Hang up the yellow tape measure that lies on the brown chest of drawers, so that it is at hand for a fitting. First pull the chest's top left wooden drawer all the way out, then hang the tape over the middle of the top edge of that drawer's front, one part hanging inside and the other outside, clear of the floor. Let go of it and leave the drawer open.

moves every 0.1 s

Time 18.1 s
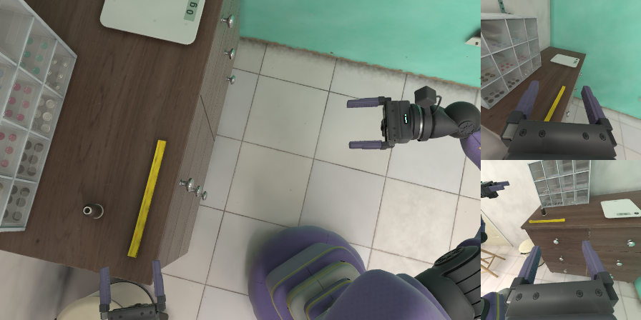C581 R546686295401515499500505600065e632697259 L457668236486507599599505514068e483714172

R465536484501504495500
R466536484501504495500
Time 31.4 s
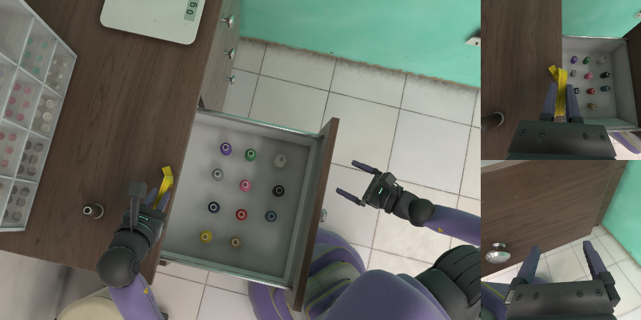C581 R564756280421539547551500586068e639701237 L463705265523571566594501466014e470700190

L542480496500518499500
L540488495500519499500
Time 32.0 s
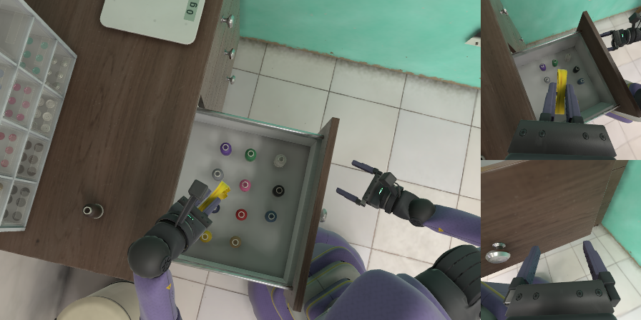C581 R564756280421539547551500586068e639701237 L488699263548571552573501431014e471701196

L534500495500518499500
L535500495500518500500e502497511
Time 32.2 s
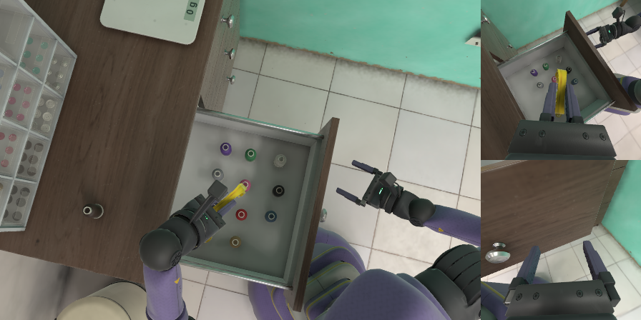C581 R564756280421539547551500586068e639701237 L496700263555571544563500422014e472702199

L535500494500519500500e501495511
L534500494500518499500
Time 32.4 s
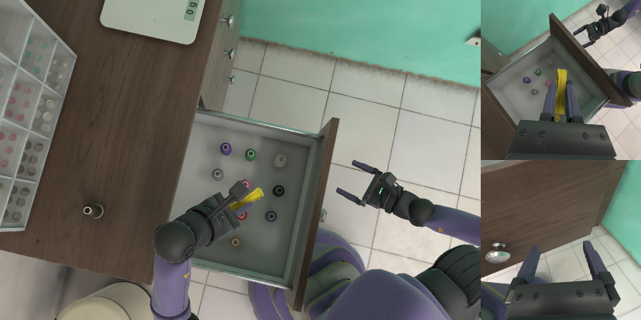C581 R564756280421539547551500586068e639701237 L504700262560571536551500414014e472701201

L534501494500518499500
L534500494500518500500e505497517
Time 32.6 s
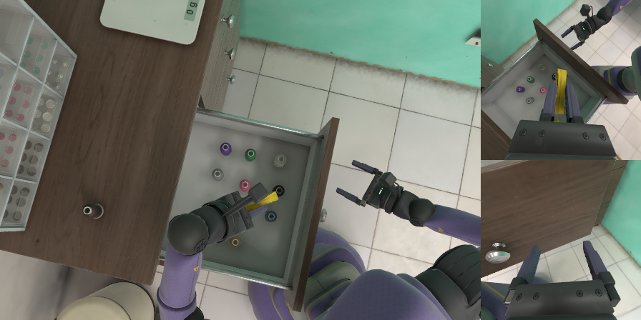C581 R564756280421539547551500586068e639701237 L511700261565571527539500408014e474701205

L533500494500518500500e505495517
L533500494500518499500e509498520
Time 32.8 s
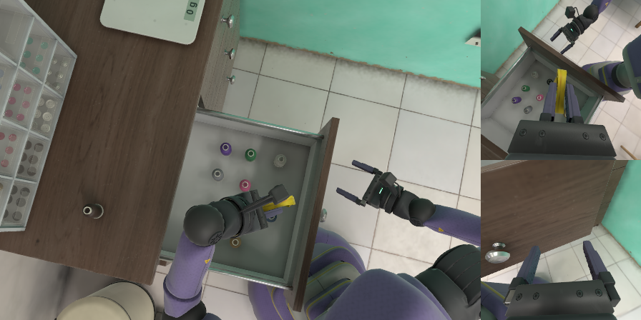C581 R564756280421539547551500586068e639701237 L519700260568571518526500403014e475700208

L533500495500518499500e512499521
L533500494500519500500e510494521
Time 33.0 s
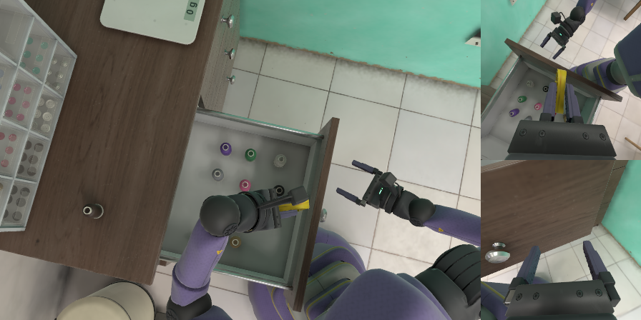C581 R564756280421539547551500586068e639701237 L526701259570571508512500401014e478700213

L532501494500518500500e510493520
L530501494500517499500
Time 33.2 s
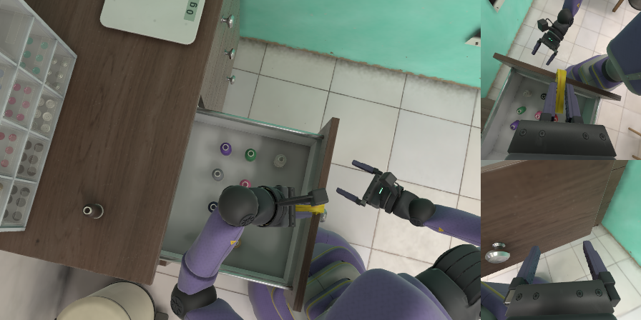C581 R564756280421539547551500586068e639701237 L534701258570571498498499400013e480698218

L528500495501516499500
L521500496501512500500
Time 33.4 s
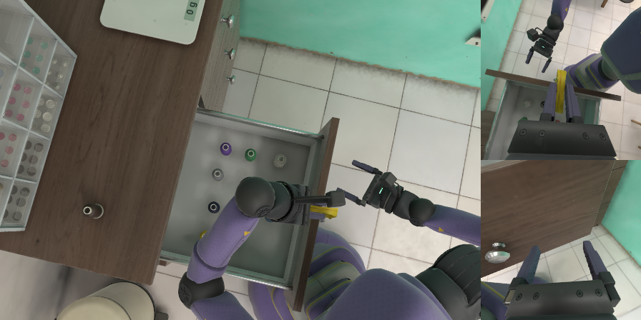C581 R564756280421539547551500586068e639701237 L540701258570571489485500401013e483698222

L514499496500508500500
L507499497500504500500
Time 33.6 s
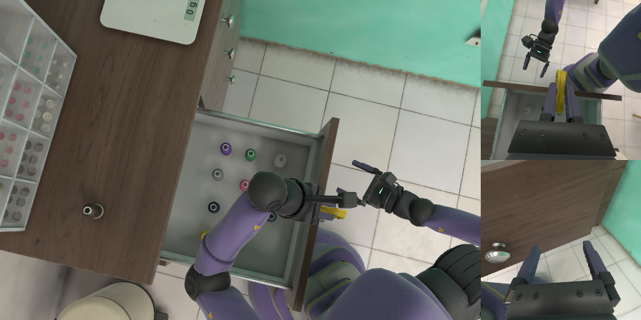C581 R564756280421539547551500586068e639701237 L543701257569571485479500402013e486698224

hold
hold
